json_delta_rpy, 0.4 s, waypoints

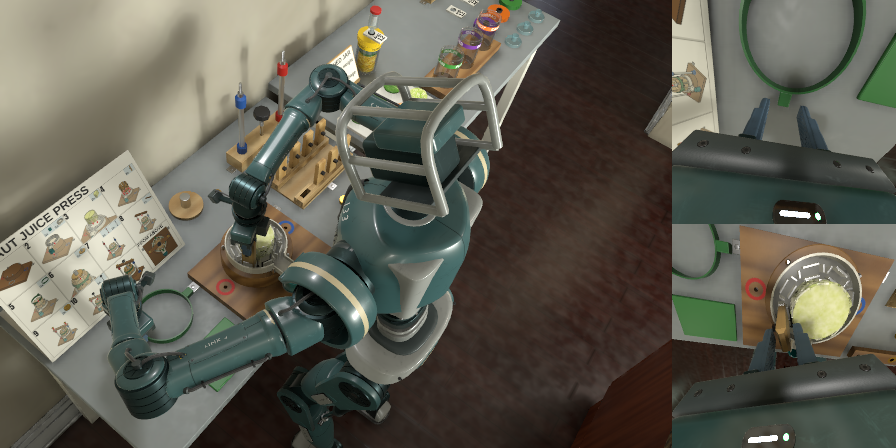R 339 88 168, -1 -1 -100, 38 -92 1, 26. L 427 384 49, 1 0 -100, -100 0 -1, 39. Base. Camera -175 659 1395, 26 -50 -82, -80 -59 11

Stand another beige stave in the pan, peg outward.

{"right": {"position": {"x": 4.9, "y": -10.8, "z": 39.2}, "rotation": {"roll": 0.1, "pitch": 0.0, "yaw": 2.5}, "grip": 0.31}, "left": {"position": {"x": 0.0, "y": 0.1, "z": 0.1}}, "base": {"forward": -0.1, "left": 0.0, "turn_left": 0.0}}
